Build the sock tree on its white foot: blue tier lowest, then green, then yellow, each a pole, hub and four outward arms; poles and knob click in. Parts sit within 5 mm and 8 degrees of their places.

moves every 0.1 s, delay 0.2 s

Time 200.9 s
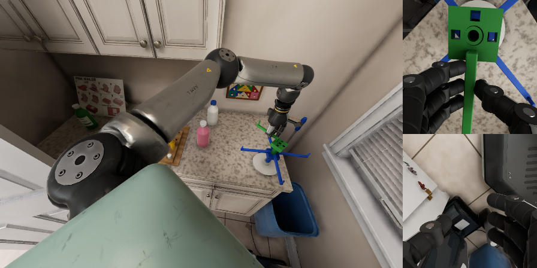C548 R560778176500600500428499570040t500470645i523528646m500528646r477528646e581632175 L591629364512599497420508440006t500512644i523488646m500488646r477489646e512540344 E545548

L498504499501501499500
L498504499
L498503500500500500500
L498502500
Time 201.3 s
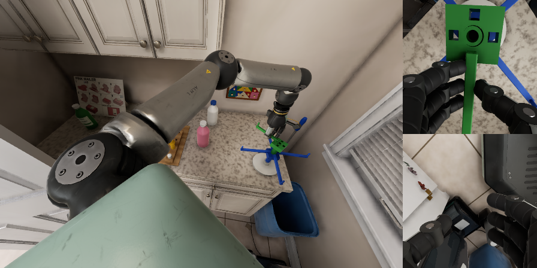C548 R560778176500600500428499570040t500470645i523528646m500528646r477528646e581632175 L590631364513599498420509441006t500512644i523488646m500488646r477489646e512541344 E545548

hold
L499499500
hold
hold
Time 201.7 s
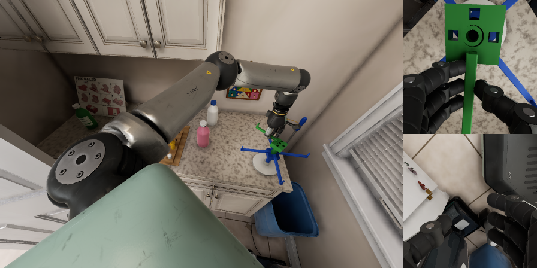C548 R561778176500600500428499570040t500470645i523528646m500528646r477528646e581632175 L591631364513599498420509441006t500512644i523488646m500488646r477489646e512542345 E545548

L498500499
hold
hold
Lt500482491i500512495m500511495r500512495
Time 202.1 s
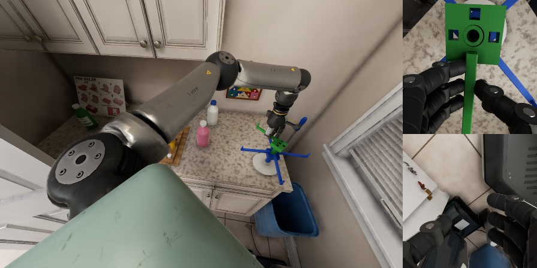C548 R560778176500600500428499570040t500470645i523528646m500528646r477528646e581632175 L591631364512599498420509441006t500512644i523488646m500488646r477489646e512542344 E545548

Lt500493497i500505498m500504498r500505498
Lt500501500i500499500m500499500r500499500
hold
Li500499500m500499500r500499500
Lt500501500i500499500m500499500r500499500
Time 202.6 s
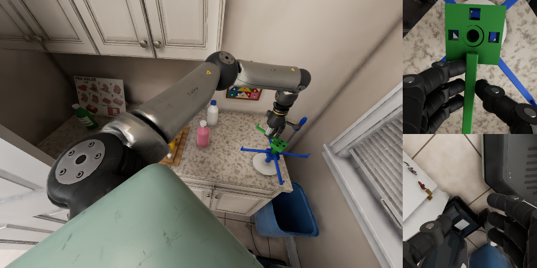C548 R560778176500600500428499570040t500470645i523528646m500528646r477528646e581632175 L591631364512599498420509441008t500513645i523488646m500488646r477488647e512542344 E545548

Lt500502500i500497500m500497500r500498500
Lt500506500i500493501m500494500r500494500
Lt500507500i500492501m500495500
Lt500505500m500497500
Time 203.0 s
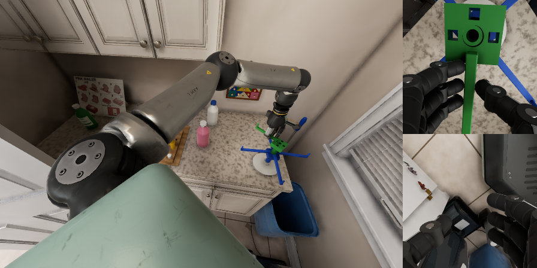C548 R560778176500600500428499570040t500470645i523528646m500528646r477528646e581632175 L591632364512599498420508441013t500515645i523485646m500485646r477486647e512542344 E545548

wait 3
Li500499500
hold
L498499499
Li500501500
L498498499i500502500
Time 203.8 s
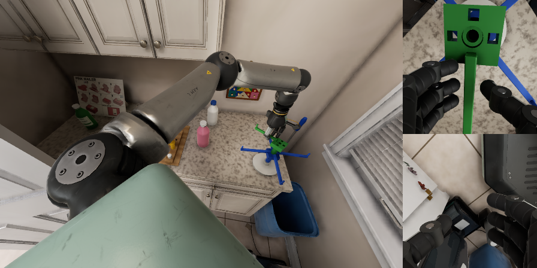C548 R560778176500600500428499570040t500470645i523528646m500528646r477528646e581632175 L591632364512599498420509441022t500521645i523478647m500481646r477481647e512542344 E545548

L499492500
L498485500
L494475499i500502500
L488469498500501500500i500501500
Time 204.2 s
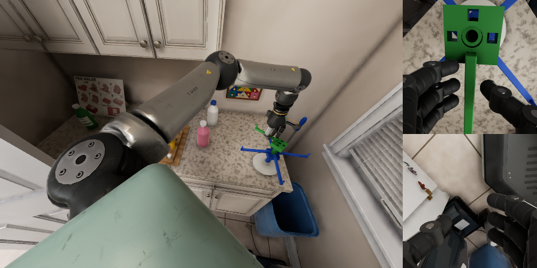C548 R560778176500600500428499570040t500470645i523528646m500528646r477528646e581632175 L590631364512599498420508441022t500521645i523479647m500481646r477481647e512541344 E545548

L478470496500503500500
L467478495500504500500e467480514
L457487494500504499500e457480517
L449496493500505499500e449488519
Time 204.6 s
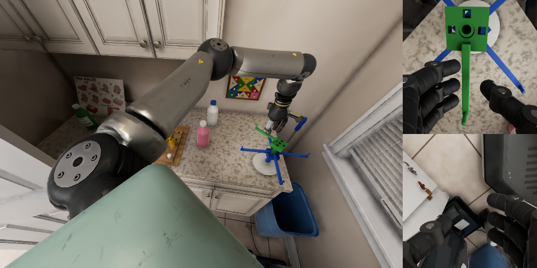C548 R560778176500600500428499570040t500470645i523528646m500528646r477528646e581632175 L586619364512599498419509443022t500521645i523481647m500481646r477481647e505534347 E545548

L445503493500506500500e448496518
L446507492500507500500e450502515
L448509492500507500500e452504511
L448511492500506500500
